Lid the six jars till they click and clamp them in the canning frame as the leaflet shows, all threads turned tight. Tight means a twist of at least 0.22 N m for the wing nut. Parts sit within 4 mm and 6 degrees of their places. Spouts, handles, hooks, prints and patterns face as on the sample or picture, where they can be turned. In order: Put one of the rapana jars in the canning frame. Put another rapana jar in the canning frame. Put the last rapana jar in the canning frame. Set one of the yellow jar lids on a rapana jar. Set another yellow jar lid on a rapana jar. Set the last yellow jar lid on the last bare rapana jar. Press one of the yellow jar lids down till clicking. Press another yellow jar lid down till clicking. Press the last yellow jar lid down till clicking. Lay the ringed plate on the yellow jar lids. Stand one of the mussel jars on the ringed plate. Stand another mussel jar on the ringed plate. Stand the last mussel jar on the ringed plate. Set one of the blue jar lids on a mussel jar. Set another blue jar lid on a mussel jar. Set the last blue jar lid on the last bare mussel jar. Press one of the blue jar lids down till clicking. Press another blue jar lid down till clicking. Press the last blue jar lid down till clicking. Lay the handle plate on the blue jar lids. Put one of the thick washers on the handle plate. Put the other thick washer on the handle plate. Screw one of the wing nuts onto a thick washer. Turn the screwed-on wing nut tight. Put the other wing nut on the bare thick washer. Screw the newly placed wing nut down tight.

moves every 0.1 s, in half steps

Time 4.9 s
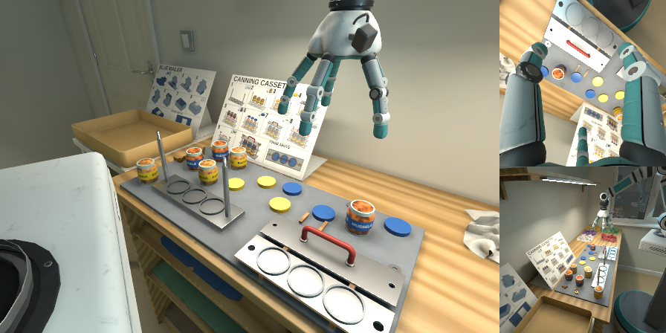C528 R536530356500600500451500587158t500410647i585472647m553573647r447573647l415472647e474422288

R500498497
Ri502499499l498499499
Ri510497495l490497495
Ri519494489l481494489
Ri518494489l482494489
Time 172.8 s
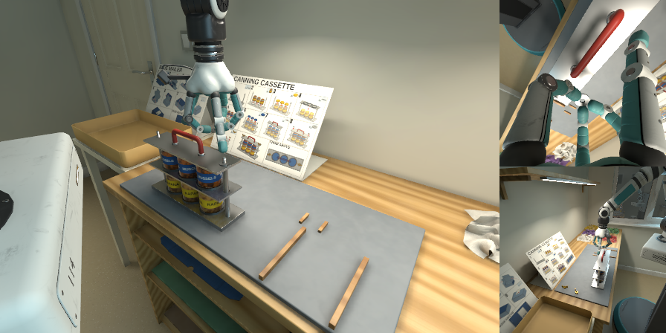C528 R477549389500600500583500555017t500483632i599467640m509513632r490514632l402468641e447423315

R396490561502502501500
R394496560
R396498561
R398506558
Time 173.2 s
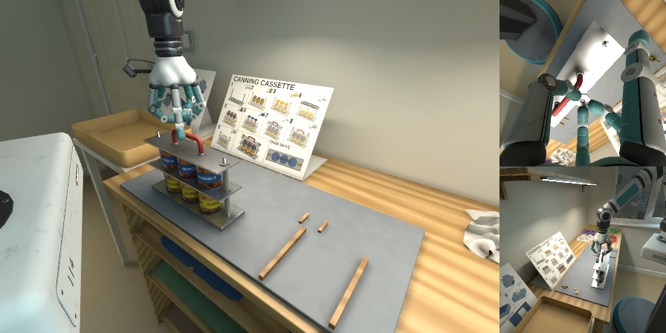C528 R454549403500600500584500554017t500483632i599467640m509513632r490514632l402468641e440425321

R404518555
R420522545502502501500
R444518531
R470510517
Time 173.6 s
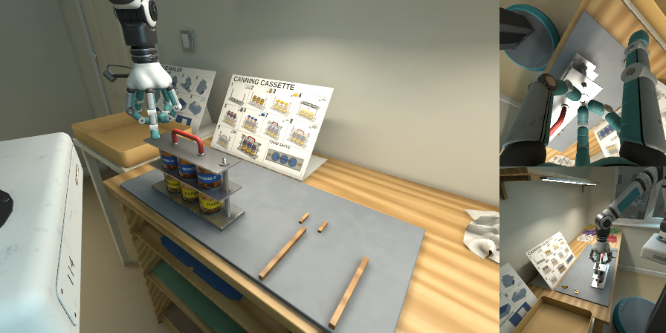C528 R438553412500600500584500554017t500483632i599467640m509513632r490514632l402468641e435429329

R489504504
hold
R501498498
hold
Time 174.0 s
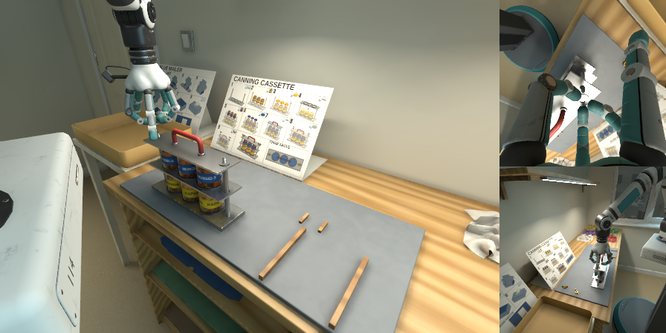C528 R438553412500600500584500554017t500483632i599467640m509513632r490514632l402468641e435429330

R500506500
R500522500
R500530500
R501526498
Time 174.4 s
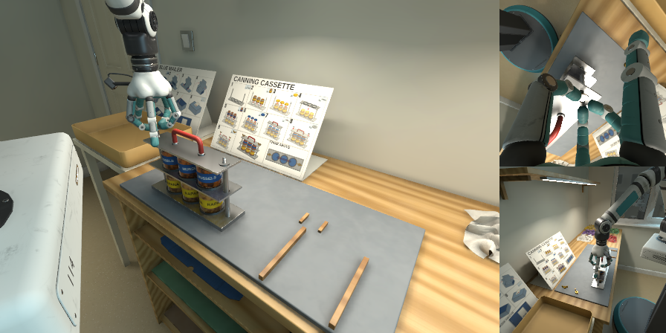C528 R438558412500600500584500554017t500483632i599467640m509513632r490514632l402468641e435431332

R500516497
R500506497
hold
hold
hold
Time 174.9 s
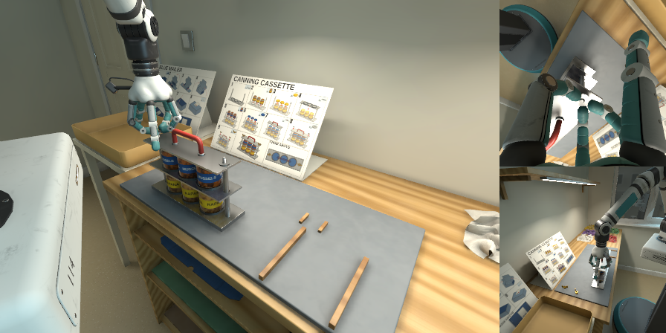C528 R438560412500600500584500554017t500483632i599467640m509513632r490514632l402468641e435432334

R500504497
R500510497
R500512497m499497499r501498499
R500510497
